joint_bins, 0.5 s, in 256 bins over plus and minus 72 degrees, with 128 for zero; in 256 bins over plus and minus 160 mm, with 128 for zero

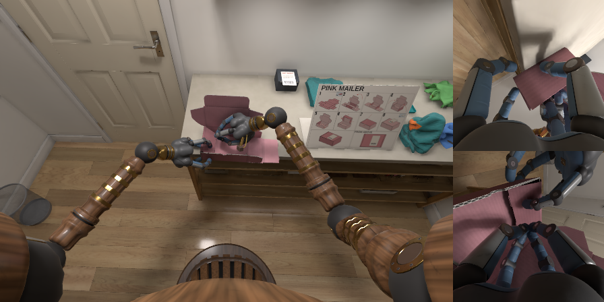R joints 48 26 -72 97 63 -68 -5, 669 30 909, 18 76 -63, 80 26 55, 0, tips 0 -10 180, 13 1 181, -1 9 180, -16 0 180. L joints 86 37 -112 107 62 -48 -130, 612 107 845, 38 -66 -65, 87 50 1, 72, tips 0 45 179, 46 0 179, 0 -46 179, -46 0 179. Torso joints 448. Base. Head 0 58. Camera 104 1 1678, 53 0 -85, 0 -100 0

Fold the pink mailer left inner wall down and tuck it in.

120 130 128 122 128 135 130 0 128 128 127 126 129 126 127 126 126 132 128 126 128 128 128 128 128 128 128 93 128 128 128 128 128 128 128 128 128 128 128 127 128 128 128 128 128 128
